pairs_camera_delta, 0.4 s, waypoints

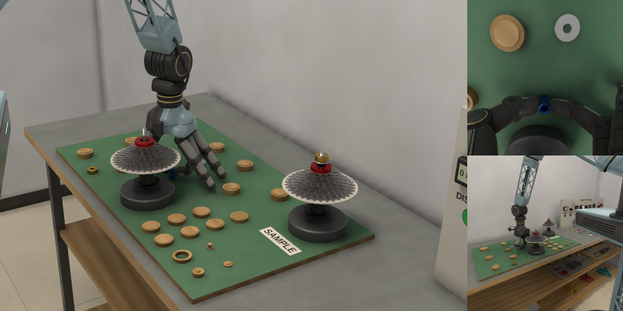R -147 41 1605, 0 91 42, 93 16 -33, 13, tips 0 -20 157, 30 115 166, 0 16 160, -30 113 167. Camera 740, 1 -91 -42

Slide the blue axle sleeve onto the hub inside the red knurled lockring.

position x=+0 y=-30 z=-14 rotation rx=+0.4 ry=+0.4 rz=+0.6 grip=-13 thumb thumb_x=+0 thumb_y=+2 thumb_z=-1 index index_x=+0 index_y=+0 index_z=+0 middle middle_x=+0 middle_y=-3 middle_z=-1 ring ring_x=+0 ring_y=-7 ring_z=+4
